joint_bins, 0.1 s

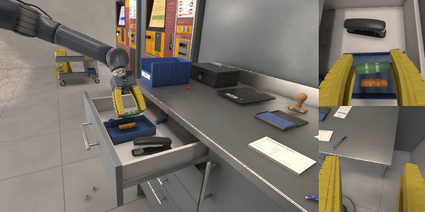R joints -53 59 77 126 -123 80 -4, 372 -638 379, 75 -1 -66, -16 -97 -16, 110. L joints 76 43 -100 83 -75 64 -97, 603 177 108, -13 -61 -78, -98 21 0, 69. Camera 193 -355 425, 67 63 -39, 70 -71 5

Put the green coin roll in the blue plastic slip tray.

128 128 128 128 128 128 128 255 126 126 128 124 129 131 121 139
